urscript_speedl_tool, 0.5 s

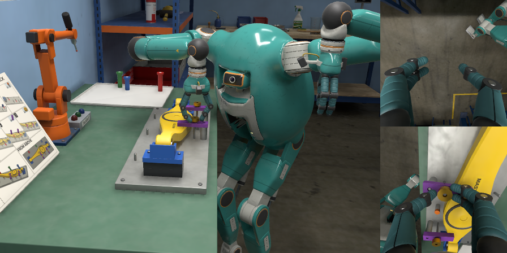R 31 429 1272, 0 100 1, -99 0 -13, 27, tips 0 -22 145, 12 21 146, -12 23 147. L 369 296 1008, -1 100 1, 14 -1 99, 59, tips 0 39 145, 12 -38 147, -12 -38 147. Base. Camera 1330, 1 34 94, 100 -3 0

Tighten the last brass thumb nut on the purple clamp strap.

speedl(in_tool([-0.005, -0.003, 0.000, 0.00, 0.01, -2.07]), a=5) # right
rq_move(181) # right
set_thumb([0.000, -0.006, 0.000]) # right
set_index([0.000, 0.007, 0.000]) # right
set_middle([0.000, 0.001, 0.000]) # right
speedl(in_tool([0.000, 0.000, 0.000, 0.00, 0.00, 0.00]), a=5) # left
rq_move(133) # left
set_thumb([0.000, 0.000, 0.000]) # left
set_index([0.000, 0.000, 0.000]) # left
set_middle([0.000, 0.000, 0.000]) # left
set_base([0.000, 0.000, 0.000])
